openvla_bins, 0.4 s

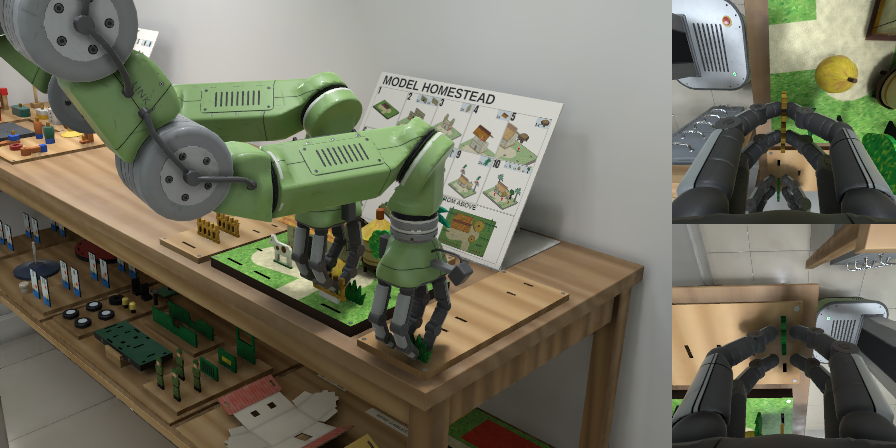R 97 153 1044, 0 93 36, -72 25 -64, 12, tips 19 -14 146, 18 14 147, -18 14 146, -18 -14 147. L -10 78 1146, 1 92 38, 73 -27 63, 0, tips 18 7 145, 18 -8 146, -18 -8 146, -18 7 146. Base. Camera 535, 0 -93 -35

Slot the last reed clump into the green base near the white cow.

128 128 128 128 128 128 26 128 128 128 128 128 128 128 128 128 128 128 128 130 131 128 127 128 128 0 128 128 128 128 128 128 128 128 128 128 128 128 128 128 128
